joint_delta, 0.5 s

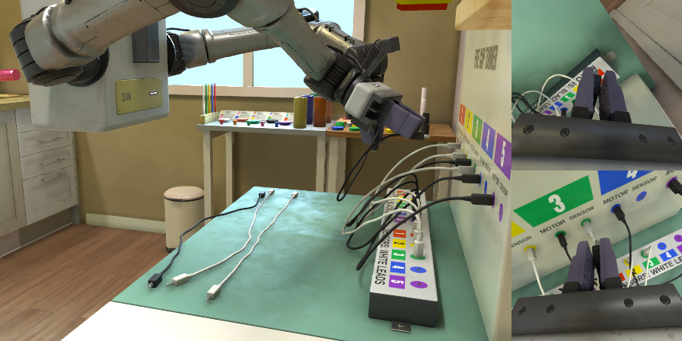R joints 110 22 -124 99 39 -77 -66, 664 -145 221, 84 -32 -45, -35 -94 1, 11. L joints 104 27 -113 90 93 -76 9, 593 145 155, 13 11 -98, 78 60 17, 11. Torso joints 381. Base. Camera 628 -980 323, -26 94 -22, 96 27 1

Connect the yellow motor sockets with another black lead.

R490485510477440658434489 L432520545410481679528489 B500500500
